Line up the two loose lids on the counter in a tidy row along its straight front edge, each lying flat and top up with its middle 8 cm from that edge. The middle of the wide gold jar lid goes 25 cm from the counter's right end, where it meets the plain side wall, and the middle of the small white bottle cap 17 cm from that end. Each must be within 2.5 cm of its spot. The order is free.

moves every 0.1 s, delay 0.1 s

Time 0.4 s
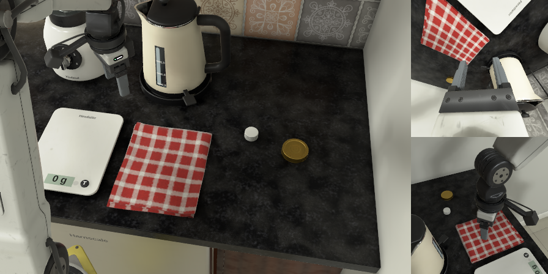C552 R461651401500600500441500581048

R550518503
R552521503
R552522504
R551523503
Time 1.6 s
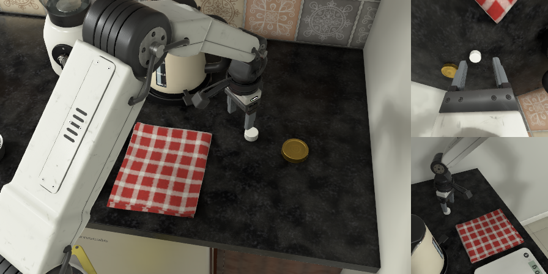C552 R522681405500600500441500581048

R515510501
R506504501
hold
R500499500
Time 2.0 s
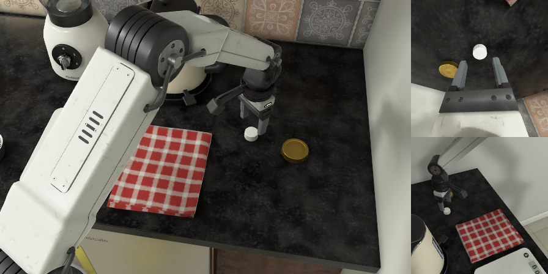C552 R526684405500600500441500581048

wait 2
R499508500
R499517499
R499521499
R500519500
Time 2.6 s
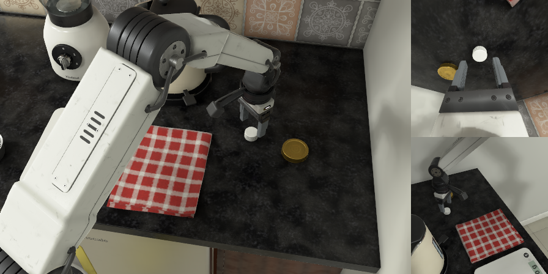C552 R525690405500600500441500581048

R500513500
R500508500
hold
hold
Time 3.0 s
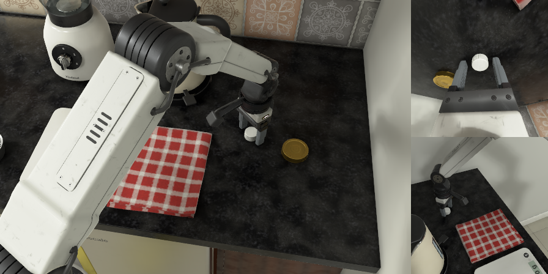C552 R525694405500600500441500581048

R500500500500500500460
R500500500500500500460
R500500500500500500460
R500500500500500500490
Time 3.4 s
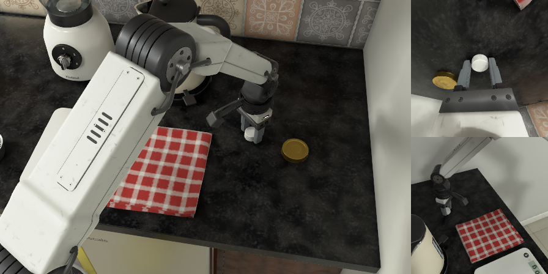C552 R525694405500600500441500581029

R500499500500500500490
R500492500500500500490
R500483500
R500477500
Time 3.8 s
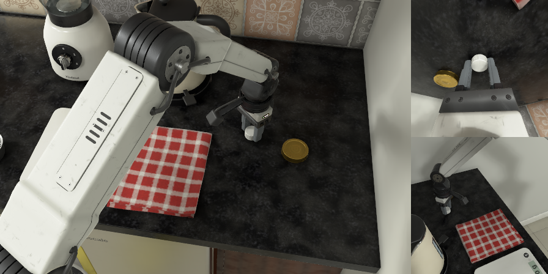C552 R525690405500600500441500581029

R500476500
R500484500
hold
hold
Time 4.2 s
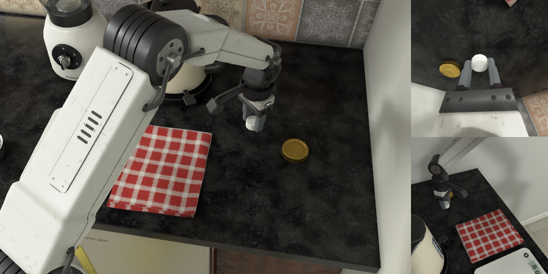C552 R525683405500600500441500581029

hold
R504500488
R508500475
R512500462
R515500454
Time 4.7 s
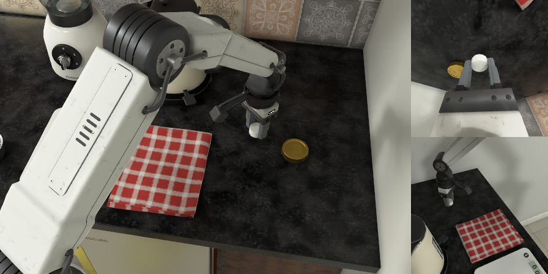C552 R528684396500600501441500581029

R516500449
R517500448499500500500
R517500448
R516500449
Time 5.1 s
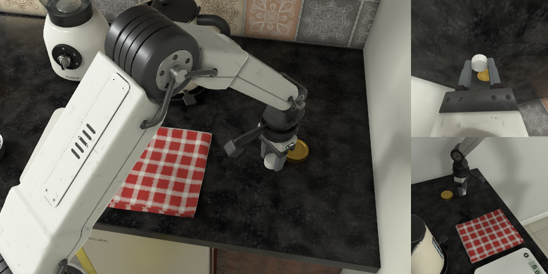C552 R535684374500600500441500581029

R514503454
R513508461
R509515474
R505521486
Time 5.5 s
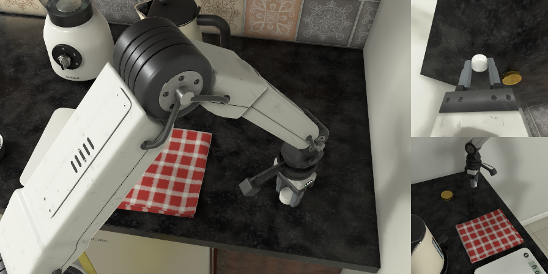C552 R541687357500600500441500581029

R501520495
R500514498
R500508500
R500504500500500500519
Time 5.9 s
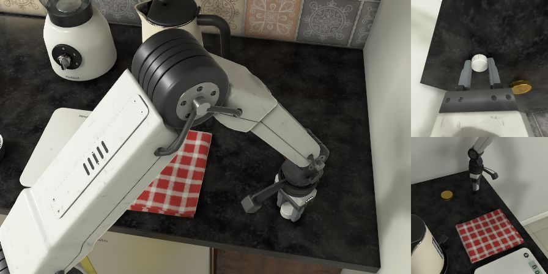C552 R541693356500600500441500581029

hold
R500501500
hold
hold
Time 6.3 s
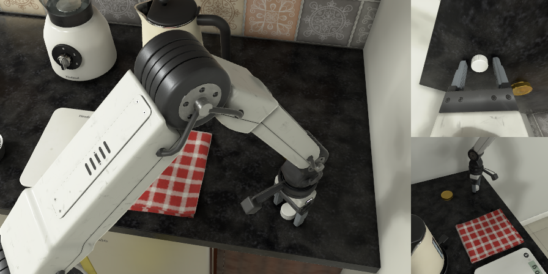C552 R541694356500600500441500581048

hold
R500489501
R500478502500500500520
R502472511
R504473522
R507482535
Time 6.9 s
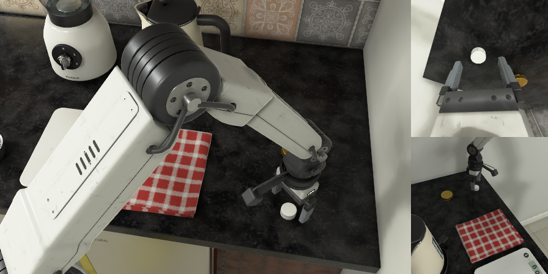C552 R542685359500600500441500581068

R509495544
R510503547
R509504547
R508503544
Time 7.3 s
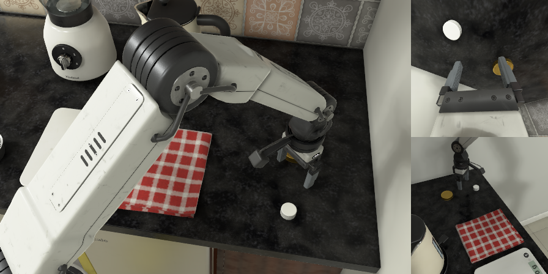C552 R545682377500600500441500581068

R508503539
R506503530
R504502521
R502501511
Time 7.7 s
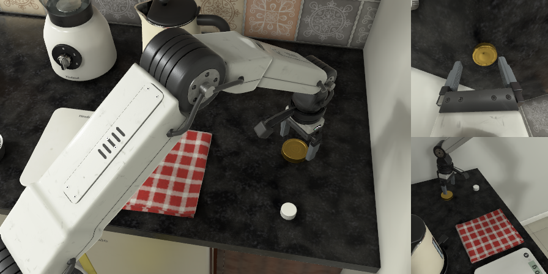C552 R548684393500600500441500581068

hold
hold
hold
R501509500
R501518499
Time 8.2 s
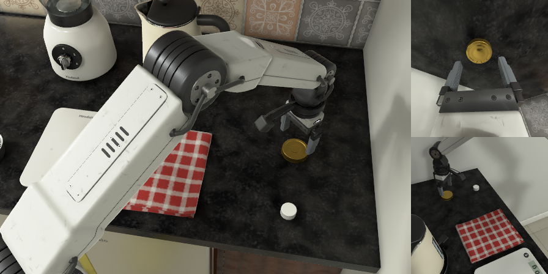C552 R549685394500600500441500581068

R501522499
R501520500
R500514500
R500508500
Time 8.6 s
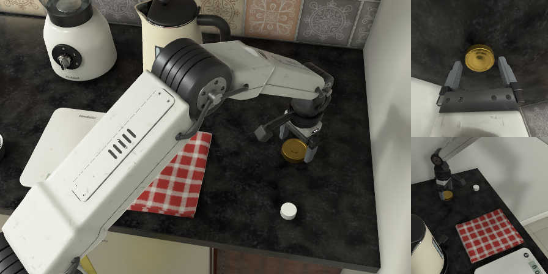C552 R549693394500600500441500581068

hold
hold
R500500500500500500460
R500500500500500500460
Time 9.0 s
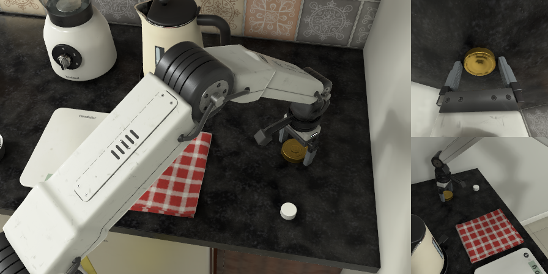C552 R549694394500600500441500581068

R500500500500500500460
R500500500500500500490
R500499500500500500490
R500492500500500500490
R500483500
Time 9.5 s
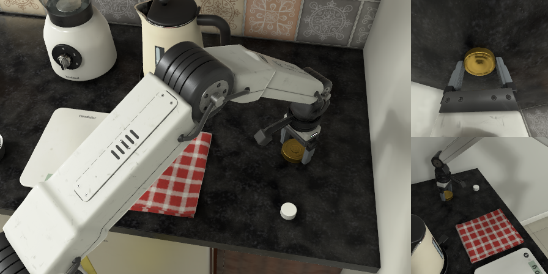C552 R549694394500600500441500581058

R500477500
R500476500
R500484500
hold
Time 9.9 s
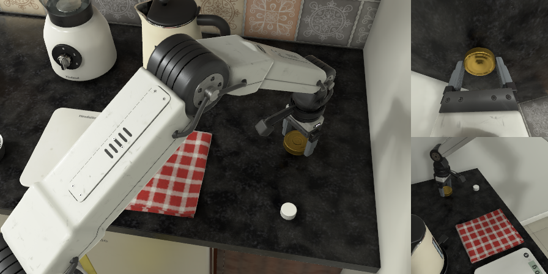C552 R549684394500600500441500581058

hold
hold
R493500491
R486500481
R479500471
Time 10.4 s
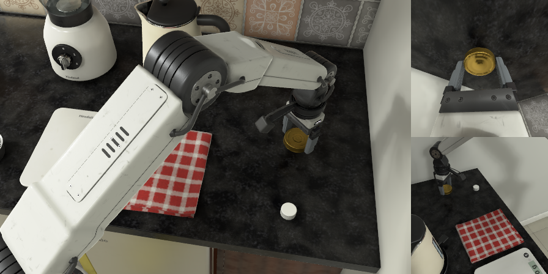C552 R546684390500600500441500581058

R473500465
R470500461
R470500461
R470500461
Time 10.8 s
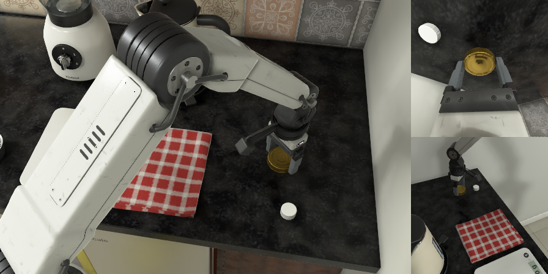C552 R534684374501600500441500581058

R471501462
R475505466
R479510473
R487516483
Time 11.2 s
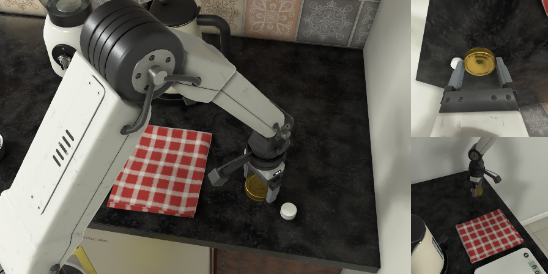C552 R524685361500600500441500581058

R494519492
R498518498
R500513500
R501508500
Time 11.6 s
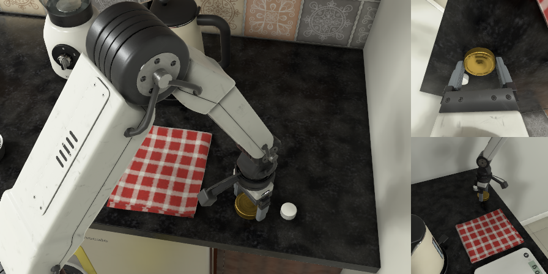C552 R522693358500600500441500581058

R500504500500500500510
hold
hold
hold
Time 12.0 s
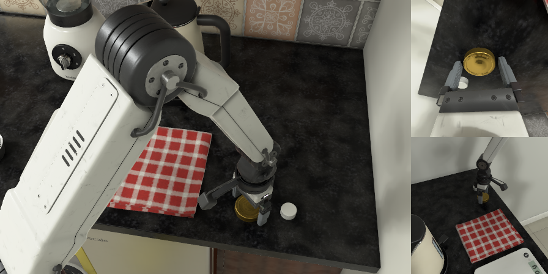C552 R522694358500600500441500581068

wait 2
R500489500
R500477500
R500465500
R500459500
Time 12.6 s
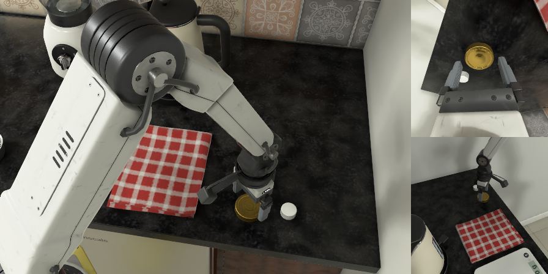C552 R522686358500600500441500581068

R500457500
R500461500
R500470500
R501479500
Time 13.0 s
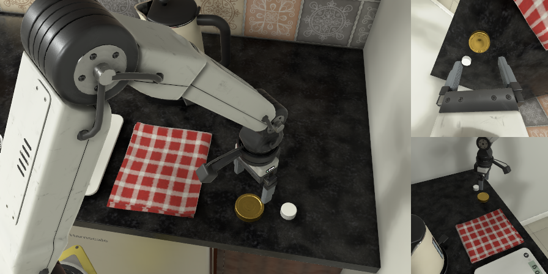C552 R522669358500600500441500581068

R500489500
R500497500
hold
hold
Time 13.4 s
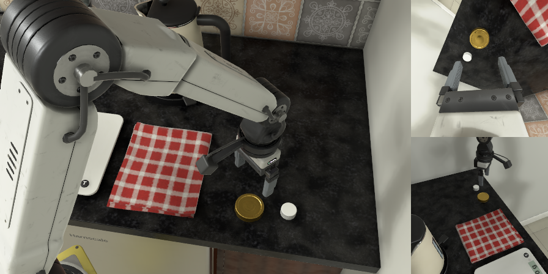C552 R522667358500600500441500581068

hold
hold
hold
hold
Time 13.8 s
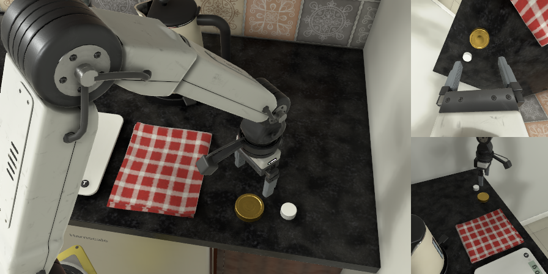C552 R522667358500600500441500581068

hold
hold
hold
hold
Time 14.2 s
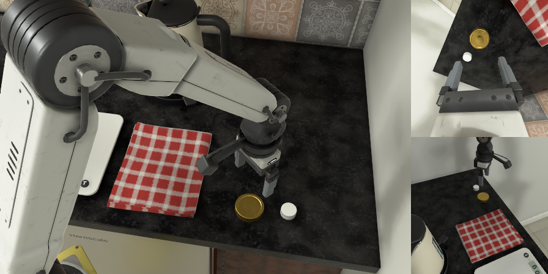C552 R522667358500600500441500581068

done
